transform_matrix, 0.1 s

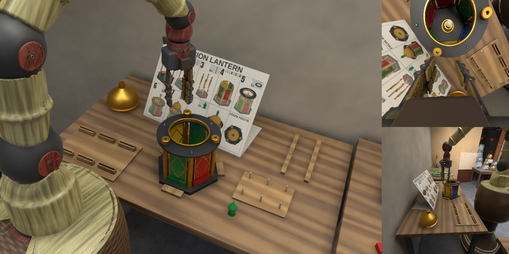R 548 13 226, -1 -1 -100, -91 42 0, 46. Base. Camera -234 -559 929, 64 42 -65, 58 -81 4
matrix: -0.421 -0.907 -0.005 0.548 -0.907 0.421 -0.008 0.013 0.010 0.001 -1.000 0.226; gripper: 0.046
base: 0.000 0.000 0.000

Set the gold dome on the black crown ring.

matrix: -0.421 -0.907 -0.002 0.563 -0.907 0.421 0.001 0.071 0.000 0.002 -1.000 0.216
